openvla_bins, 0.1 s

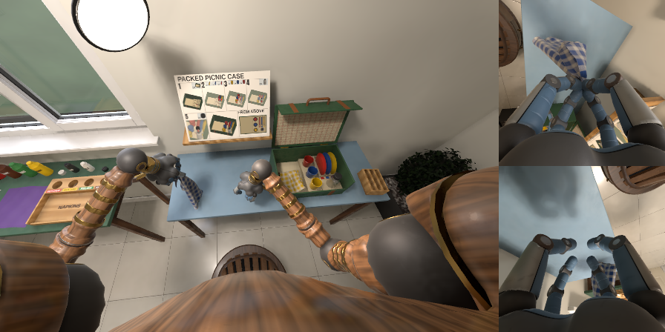R -22 135 909, -25 43 87, -91 21 -37, 36, tips 0 -28 179, 28 0 179, 0 28 179, -27 0 179. L -348 32 803, 7 17 98, -94 -31 13, 0, tips 0 11 173, 11 -1 173, 0 -8 171, -9 1 171. Base. Camera 1007, 0 -54 -84

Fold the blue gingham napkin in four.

128 128 128 128 128 128 47 128 128 128 128 128 128 128 128 128 128 128 128 129 129 126 128 129 131 0 128 128 128 128 128 128 128 128 128 128 128 128 128 128 128
